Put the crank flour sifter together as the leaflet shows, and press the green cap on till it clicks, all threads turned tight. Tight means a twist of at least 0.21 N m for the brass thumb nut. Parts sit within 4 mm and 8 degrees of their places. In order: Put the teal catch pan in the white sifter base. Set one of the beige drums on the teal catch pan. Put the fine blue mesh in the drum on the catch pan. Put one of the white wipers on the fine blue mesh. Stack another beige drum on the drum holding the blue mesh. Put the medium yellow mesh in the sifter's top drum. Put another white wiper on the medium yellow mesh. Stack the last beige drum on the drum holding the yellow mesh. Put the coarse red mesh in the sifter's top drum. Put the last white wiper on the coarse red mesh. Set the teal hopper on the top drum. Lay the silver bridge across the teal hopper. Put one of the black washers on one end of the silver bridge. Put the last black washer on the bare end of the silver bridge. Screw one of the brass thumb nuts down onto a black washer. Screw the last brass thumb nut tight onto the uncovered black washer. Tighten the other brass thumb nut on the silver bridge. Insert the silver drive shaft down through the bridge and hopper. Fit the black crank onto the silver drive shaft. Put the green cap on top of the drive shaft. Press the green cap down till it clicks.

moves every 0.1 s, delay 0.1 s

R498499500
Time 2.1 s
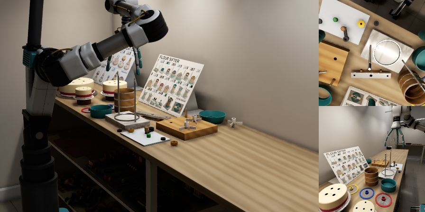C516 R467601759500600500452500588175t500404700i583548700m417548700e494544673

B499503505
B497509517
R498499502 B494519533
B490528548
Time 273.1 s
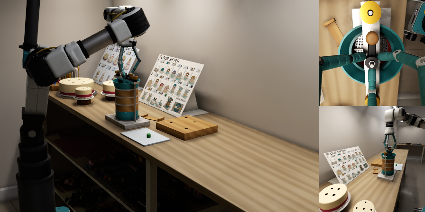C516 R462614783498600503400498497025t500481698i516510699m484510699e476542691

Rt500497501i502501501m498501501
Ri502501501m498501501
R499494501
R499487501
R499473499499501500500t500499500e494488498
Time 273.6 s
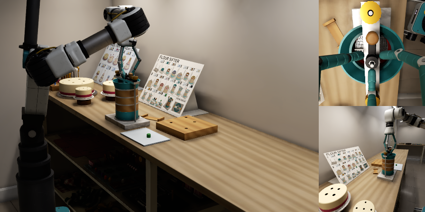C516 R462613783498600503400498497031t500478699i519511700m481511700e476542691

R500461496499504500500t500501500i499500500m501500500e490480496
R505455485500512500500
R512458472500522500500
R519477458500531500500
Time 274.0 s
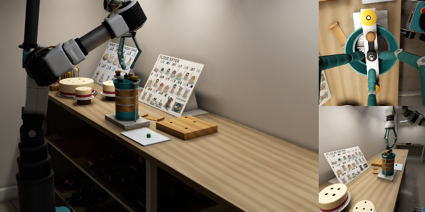C516 R463601781499600502400499505030t500479699i518511700m482511700e473536689

R523498450499537500500e501491449
R524516446499540501500e503498446
R525525446499541501500e502501446
R524529447499540500500e501505447
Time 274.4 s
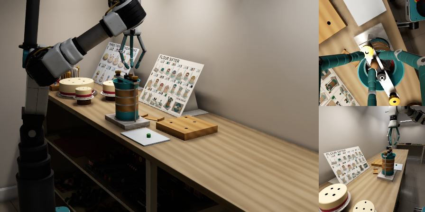C516 R471600764499600503411498546030t500479699i518511700m482511700e473532673

R524531448499540500500e499506450
R523533449498539500500
R522535451498538500500
R520540454499535500500
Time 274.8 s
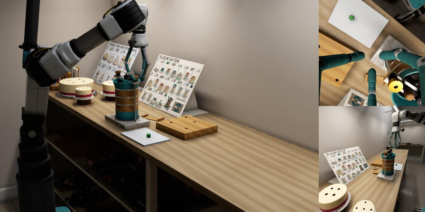C516 R480611746500600502442498582030t500479699i518511700m482511700e473534655

R519545458499532500500e500517463
R517550463499528500500e502520469
R514554468499524500500e503520477
R511558475499520500500
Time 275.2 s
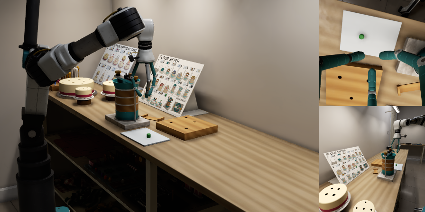C516 R487627731500600501476499597030t500479699i518511700m482511700e473539642

R508561480499515500500
R505559487499510499500
R502555492499506499500
R500542496500503499500e508520500
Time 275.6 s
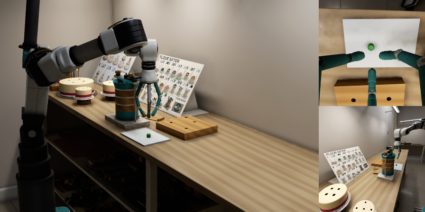C516 R490647724500600500493500600030t500479699i518511700m482511700e476548638

R499529499
R499515500
hold
hold
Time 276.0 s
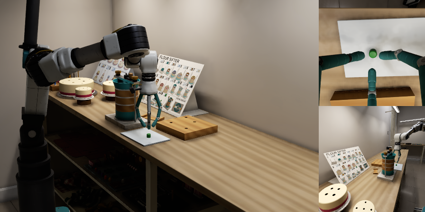C516 R490657724500600500495500600030t500479699i518511700m482511700e478553638

hold
R499504501
R499509501
R499518502
R499524502
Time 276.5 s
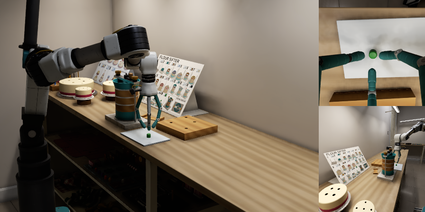C516 R490659724500600500495500600030t500479699i518511700m482511700e478554639

R499523502
R499518502500500500500
R499510502
hold
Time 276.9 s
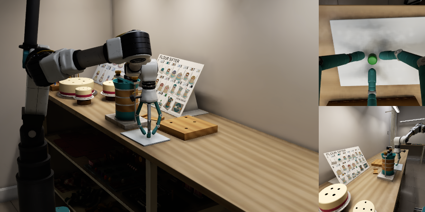C516 R490667724500600500495500600030t500479699i518511700m482511700e480559640

hold
Rt500502500i497498500m502498500
Rt500507500i495497500m507495500
Rt500510500i495497500m504497500
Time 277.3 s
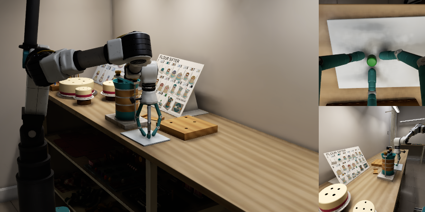C516 R490668724500600500495500600028t500479699i518511700m482511700e481559641

Rt500504500i495497500m505497500
Ri499499500m501500500
Rt500503499i494496498m507496498
Rt500508497i489493495m512494495
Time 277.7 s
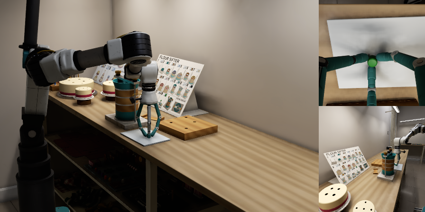C516 R490668724500600500495500600016t500486699i513508700m487507700e481559640

Rt500507498i490494496m509495496
R499498500t500507498i489494496m510495496
R499493500t500507498
R499485501e497491498
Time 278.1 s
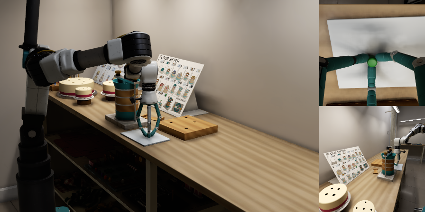C516 R490668724500600500495500600013t500487699i512507699m489506699e481559640

R499471501m511494496e493483495
R499457501t500508497i488494495
R499444502
R498437503500501500500
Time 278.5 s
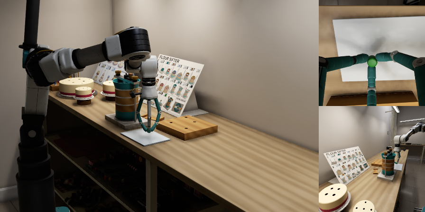C516 R490660724500600500495500600013t500488699i512507699m489506699e479555639

R496434507500502500500i488493495m512494495e486470496
R494433512500503500500m513493495e487469504
R491435519499505500500t500508497i487493495e489469511
R487438526499506501500e491470519
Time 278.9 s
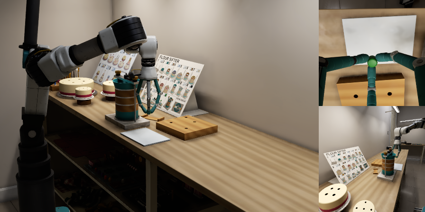C516 R490639726500600501497499600013t500488698i512507699m489506699e474544638

R484444533499508501500t500509497e492470527
R482448540500510500500e492471534
R479455546500512500500i486492494m514493494e492472540
R478460551500513500500m515493494e492475545
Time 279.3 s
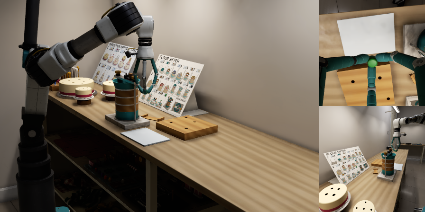C516 R485619736500600500506500600012t500488698i512507699m489506699e471534647

R476466554500514500500t500510497i485492494e491477549
R474471556500515500500e490480551
R474474558500515500500e488482553
R474475558500515500500e486484554
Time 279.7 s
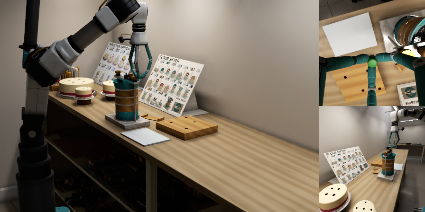C516 R478607753500600500522500598012t500488698i512507699m489506699e468525664

R474475558501515500500e484486554
R474478557501515500500e482489552
R477492550501514500500e486495546
R481508540500511500500e491501538
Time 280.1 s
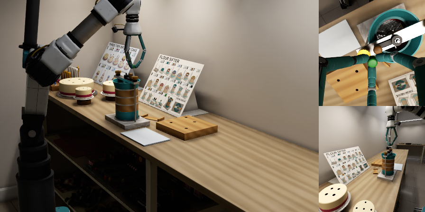C516 R470599773500600499539501592012t500488698i512507699m489506699e462519683

R488518525
R494519512
R498512504501501500500
hold
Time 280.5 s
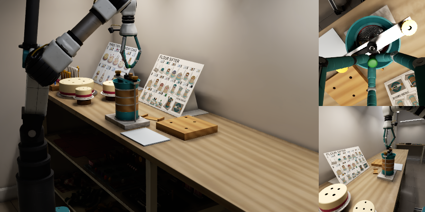C516 R465603784500600499548501588012t500488698i512507699m489506699e460520693

R499501500
hold
hold
R497500500501500499500
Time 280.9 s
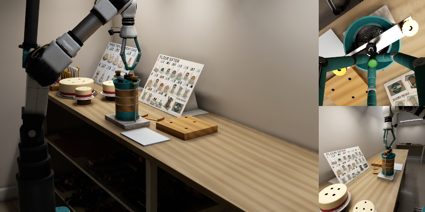C516 R465604784500600500548500588012t500488698i512507699m489506699e460520693

R495500500
R493501499502500498500
R492502499
R492503499502500498500
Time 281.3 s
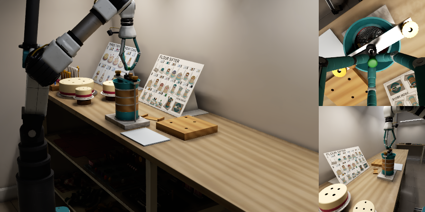C516 R464605784501600501548498588012t500488698i512507699m489506699e460520692

R492504499
R493504499501500498500
R494505500
R496505500501500499500
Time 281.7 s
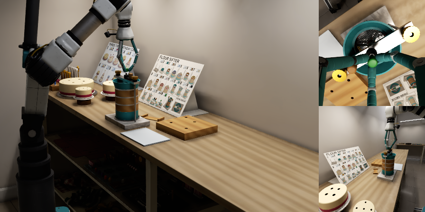C516 R462606783503600503548496588012t500488698i512507699m489506699e459519691

R498506501
R499506500
R499505501t500509497i484493494
hold
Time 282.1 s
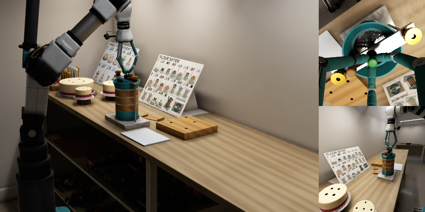C516 R462609783503600504548495588012t500488698i512507699m489506699e460519690

hold
hold
R499499501498500501500t500507498i488494496m512494496e500502505
R499499501496500503500t500503499i495498498m505498498e500504509
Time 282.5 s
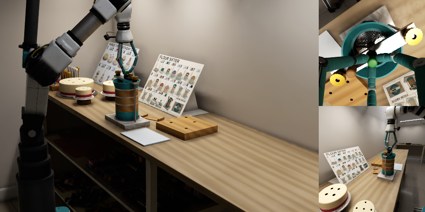C516 R462609783503600504548495588012t500488698i511507699m489506699e460519691

R499494502496500503500t500499500i501500500m499500500
R499489502t500499500i501500500m499501500
R499486501t500498500i501501500m499501500
R500487501t500498500i501501500m499501500
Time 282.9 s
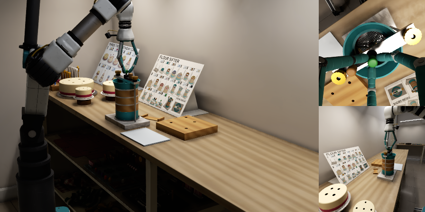C516 R462607783500600500548500588016t500487698i513508699m487507699e460520693

R501491501t500497500i502501500m498501500
Rt500498500m498501500
Rt500498501i502501500m498501500
Rt500498501m498501500
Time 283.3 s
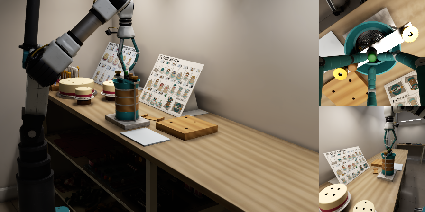C516 R462605783500600500548500588021t500484698i515509699m485508699e459519693

Rt500500501i498498500m502499500
Rt500504500i496497500m504498500
Rt500505500
Rt500505500i496497500m504498500
Rt500504500i496498500m504498500
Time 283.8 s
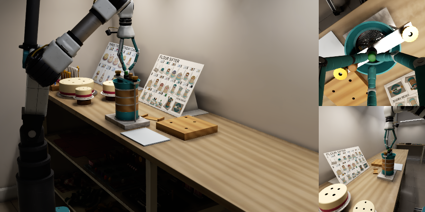C516 R462604783500600500548500588016t500486699i512507699m488507699e459519693

Rt500505500i496498500m504498500
Rt500505500i496498500m504498500
Rt500505500i496497500m504498500
Rt500505500i496497500m504498500
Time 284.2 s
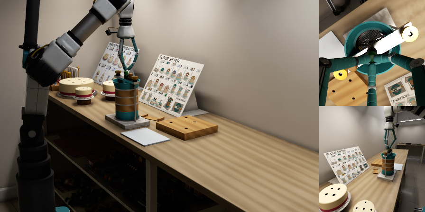C516 R462604783500600500548500588004t500492699i508505699m492505699e459519693

Rt500504500i496497500m504497500
Rt500502499i497498499m502498499
R498502500t500506498i493496497m506496497
R498505500m507496497
R499507500i493496497
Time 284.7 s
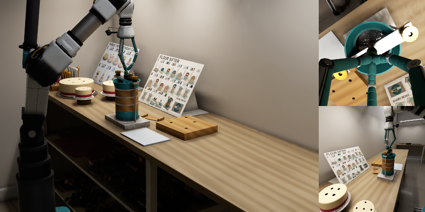C516 R462605783500600500548500588000t500495700i505503700m495503700e459519693

R499507501m506496498
R499509501t500510496i488493495m511493495
R499512501t500514494i483490492m517490492
R499514501
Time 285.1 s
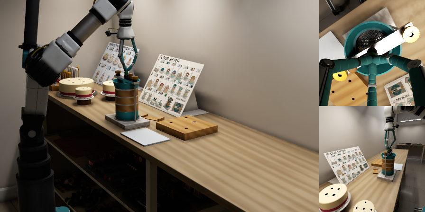C516 R462606783501600501548499588000t500496699i505504699m495504700e460520693

R499515501t500513495
hold
R499515500
hold
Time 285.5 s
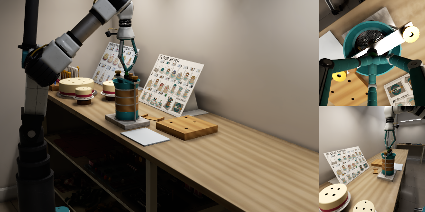C516 R462606783501600501548499588000t500496698i504504699m495504699e460520693

hold
R498511500e500500502
R498508501
R498505501
R498502500
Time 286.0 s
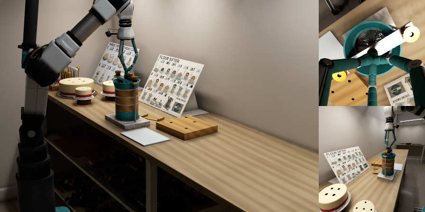C516 R462606783501600501548499588000t500496698i504504699m495504699e460520693

R498501500
R498500500t500512496
Rt500507497i490493495m510493495
Rt500497500i500499499m500499499
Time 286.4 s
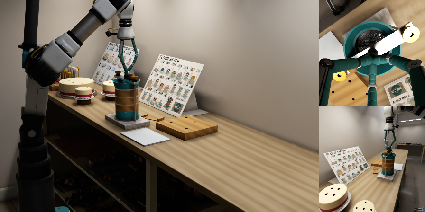C516 R462606783500600500548500588000t500496699i504503699m496504699e459519693

Rt500490501i507503501m493503501
Rt500491501i508504501m493504501
Rt500493501i507504501
Rt500498500i505503501
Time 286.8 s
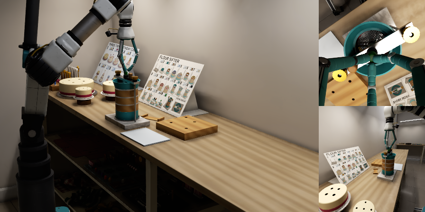C516 R462606783500600500548500588010t500488700i509505699m490506699e459519693

Ri504502501
R499499501t500498500i506503501m498501500
R499495501t500492500i512507501m493504500
R499487501t500487500i513508500m488507500
